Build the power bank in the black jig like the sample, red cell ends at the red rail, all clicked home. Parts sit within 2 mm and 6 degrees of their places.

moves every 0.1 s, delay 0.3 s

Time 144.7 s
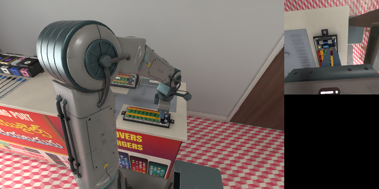C543 R523632355499600500480500402008e476525300 E423542

hold
hold
hold
R499505500
R500510499
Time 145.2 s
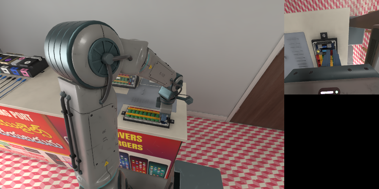C543 R525636354499600500480500402008e476526302 E423542

R500511499
R500508500
hold
hold
hold
R500500500500500500510
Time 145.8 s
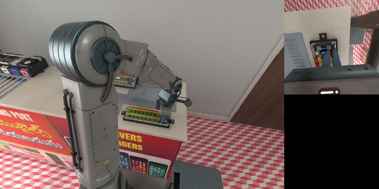C543 R525640354499600500480500402008e476527305 E423542

R500500500500500500505
hold
hold
hold
hold
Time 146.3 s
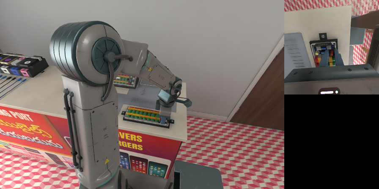C543 R525640354499600500480500402014e476527305 E423542

R500491501
R500483505
R500481521
R499485538e499507518
R498492554
R499497561500500500514
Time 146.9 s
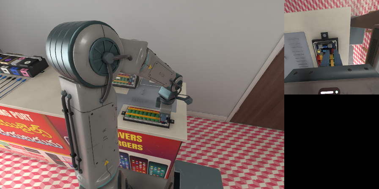C543 R525636356499600500480500402013e476526304 E423542

R499500564
R499500565
R499500564
R499500564
R499500564
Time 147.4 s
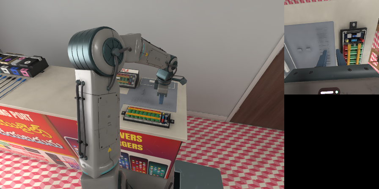C543 R524633384499600500480500402027e475534320 E423542

R500500562
R500500557
R500501550
R500501540
R500502531
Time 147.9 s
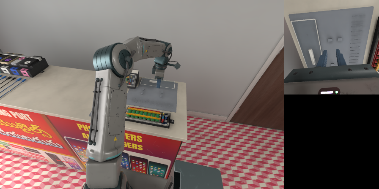C543 R523633414500600499480499402027e478552342 E423542

R500503520
R500504511
R500503505
hold
hold
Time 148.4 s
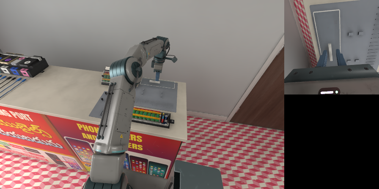C543 R522634434500600500480500402027e484569354 E423542

hold
R500508500500501499494
R500516500
R499518500
R499513500
R500508500
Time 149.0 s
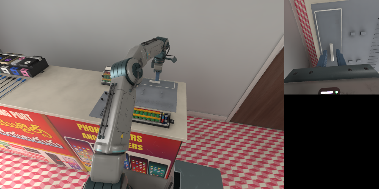C543 R522636435500600500480500402023e485570355 E423542

R500504500
hold
hold
hold
hold
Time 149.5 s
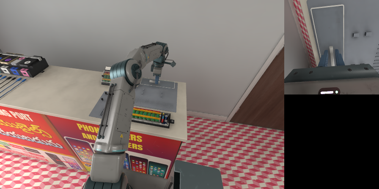C543 R522642435500600500479500402021e484572356 E423542

R500500500500500500479
hold
hold
hold
hold
hold
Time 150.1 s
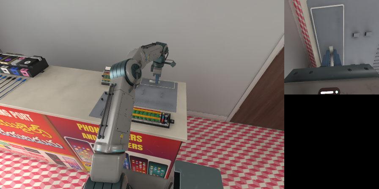C543 R522642435501600500479500402009e484572356 E423542

R500490499
R499479497
R497467487
R492464474
R487471456
R484485442
R482495435
R482499435
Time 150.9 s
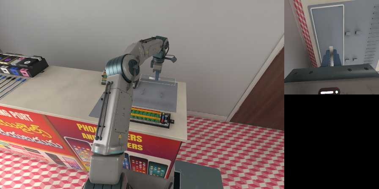C543 R521633431500600500479500402009e481563351 E423542

R482500435
R482500436
R484500441
R486500447499499500500
R488501454
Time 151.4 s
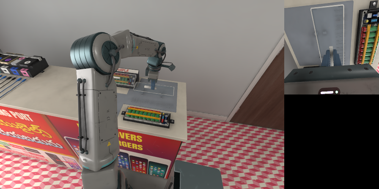C543 R513627398500600501479501402009e470538327 E423542

R489502460
R491503468
R493505475
R496506485
R498507492
